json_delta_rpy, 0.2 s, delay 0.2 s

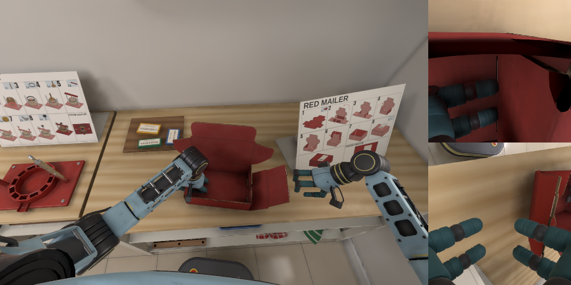R 403 -249 79, 0 55 -84, 0 84 55, 32, tips 19 -25 112, 19 23 110, -19 23 110, -19 -25 113. L 402 125 -9, 1 14 -99, 1 99 14, 6, tips 19 14 108, 19 -8 104, -19 -8 104, -19 14 108. Base. Head 6 54. Camera 122 5 690, 59 6 -81, 10 -99 0

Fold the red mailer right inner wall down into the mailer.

{"right": {"position": {"x": 0.9, "y": 47.9, "z": 7.2}, "rotation": {"roll": 3.9, "pitch": -0.2, "yaw": -0.3}, "grip": 0.34}}
